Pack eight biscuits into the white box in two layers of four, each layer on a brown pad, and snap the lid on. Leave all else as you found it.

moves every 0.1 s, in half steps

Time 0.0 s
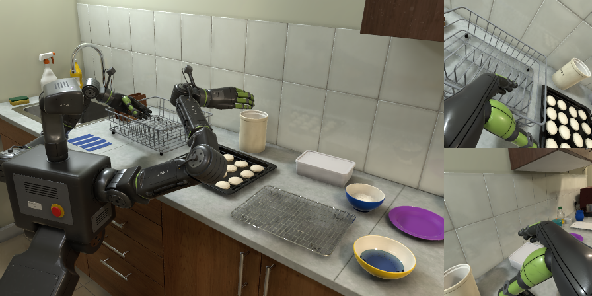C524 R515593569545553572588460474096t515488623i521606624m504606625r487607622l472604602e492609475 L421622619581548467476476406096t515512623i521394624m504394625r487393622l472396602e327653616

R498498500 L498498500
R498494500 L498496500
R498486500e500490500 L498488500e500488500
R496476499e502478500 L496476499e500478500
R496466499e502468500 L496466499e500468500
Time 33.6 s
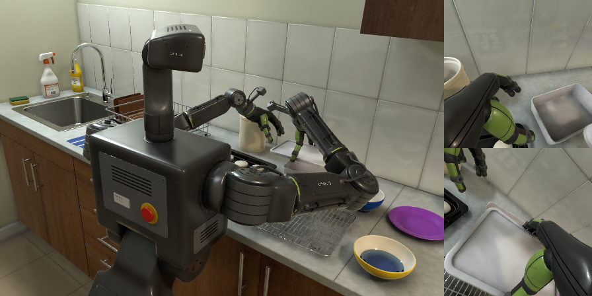C524 R571624533502600502561498579096t516473615i521620615m504620617r488620614l472612597e584610449 L556629584550580467446499416074t515498625i523409625m506409626r490460566l479461560e452615547

R484486478
hold
hold
hold
Rt497503501m500494502r501495502
hold
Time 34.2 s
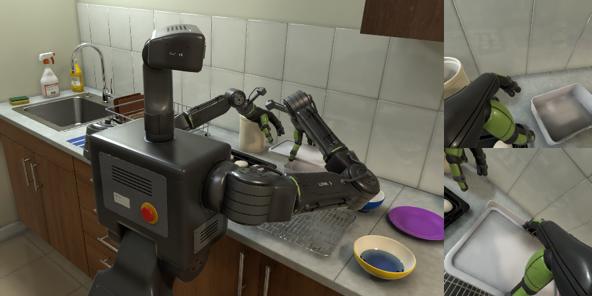C524 R570624532501600501562499579096t516474615i521620615m504620617r488620614l472612597e584610449 L556629584550580467446499416074t515498625i523409625m506409626r490460566l479461560e452615547

L488498500500496500500t500489500i500512500m500512500
L471496504498492500500
L443494509498484502500t500490500i500511500m500512500
L414492513497476505500t500491500i500512500m500512500
L396492517497470505500t500491500i500512500m500512500
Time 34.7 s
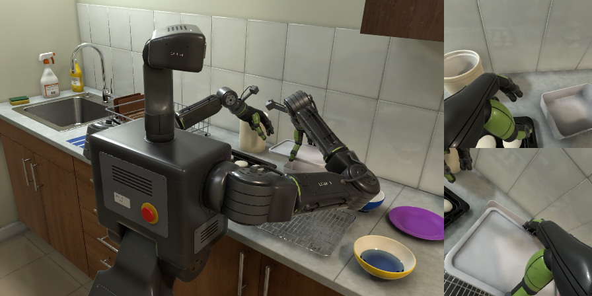C524 R570624532501600501561499579096t516474615i521620615m504620617r488620614l472612597e584610449 L545628586552580472457497410047t515486625i524424626m506424626r490460566l479461560e442617549

L392492519497468505500t500491500i500513500m500513500
L392492519496468507500t500490500i500506500m500506500e419498508
L392492519496468507500e423494505
L392492519496468507500t501487497i499508498m500507497r500500499l500500499e426492501
L394492521496468507500t500495500i500502500m500502500r499500500l501500500
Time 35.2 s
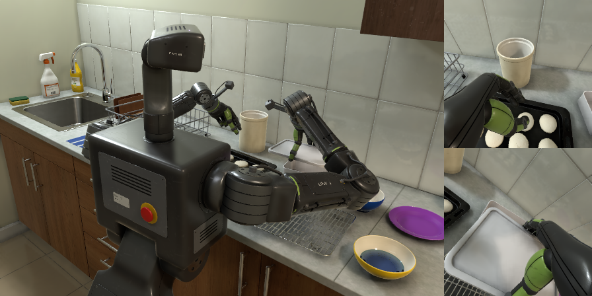C524 R570624532501600501562499579096t516474615i521620615m504620617r488620614l472612597e584610449 L515627593555583487487493401020t515471624i523437625m506436625r490460566l479461559e419618550

L394490521496468507500t501486496i499507498m500507497r500500499l500500499
L394490519496468507500t499502501i501498501m500498501r500500501l500500501
L394492519498470508500t499503501
L394494519499470506500
L394494519497468505500
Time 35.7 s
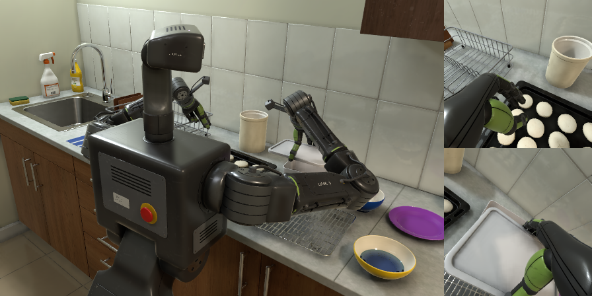C524 R570623532501600501561499579096t516474615i521620615m504620617r488620614l472612597e584610449 L489625599552585500514491401015t515468624i524438626m506438625r490460566l478461560e400615547

L394494519496466507500
L396494519496468507500e448476483
L396494519496468507500
L396494519499468506500
L396496519498468508500
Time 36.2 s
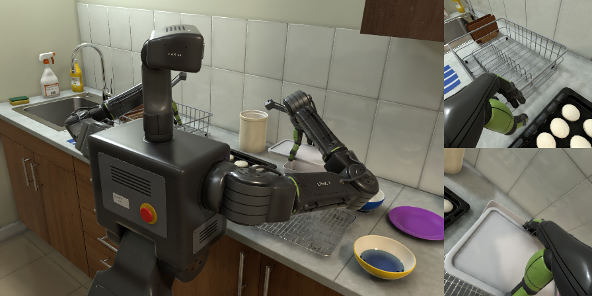C524 R570623532501600501561499579096t516474615i521620615m504620617r488620614l472612597e584610449 L457625606545588513547490412016t515469625i524438626m506437625r490460566l478461560e385610541

L396494519498468508500
L396494519496468507500
L396494519497468505500
Rt497503501i501493503m500493502r501494503 L396494519499466506500
L396494519498466508500
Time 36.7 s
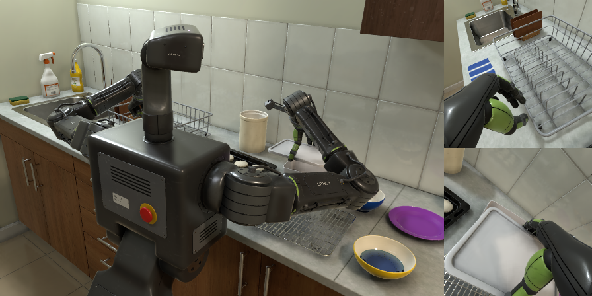C524 R570623532501600501561499579096t516474615i521620615m504620617r488620614l472612597e584610449 L428624612534591523572491431016t515469625i524438626m506437625r490460566l478461560e375605535

L396494519498468508500
L396494521496468507500
Rr500493503 L396494521497468505500
L396492519499466506500
L396494519498466508500
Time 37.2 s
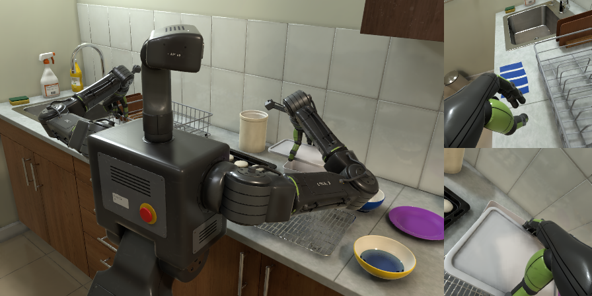C524 R570623532501600501561499579096t516474615i522620615m504620617r488620614l472612597e584610449 L399623618521593529590493456016t515469625i524438626m506437625r490460566l478461560e371602532

L398494520498468508500e503492505
L398494520498468508500
L396492521498466508500
L398494522498466508500
L421494516501476506500
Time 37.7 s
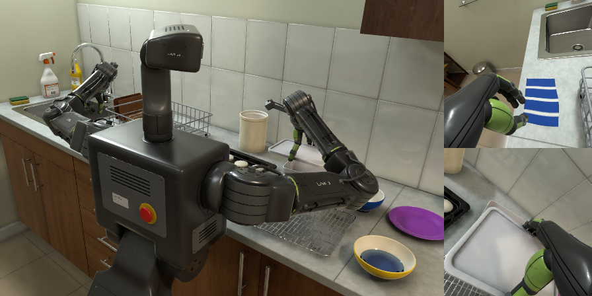C524 R570623532501600501561499579096t516474615i522620615m504620617r488620614l472612597e584610449 L370623625506595530599498486016t515469625i524438626m506437625r490460566l478461560e375601535

L464496505501488504500
hold
L503496496
hold
B500501499
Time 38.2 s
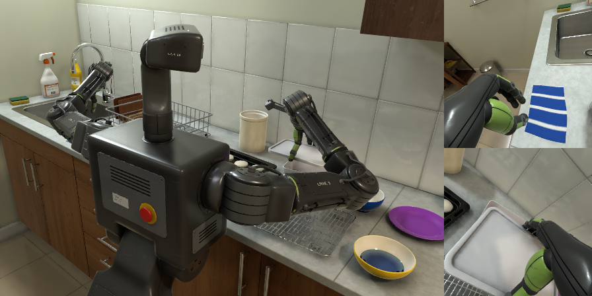C524 R570623532501600501562499579096t516474615i522620615m504620617r488620614l472612597e584610449 L365623626503595531600500492016t515469625i524437626m506437625r490460566l478461560e376601536

B499506496
B497512492
B495519487
B494525483
B493532480
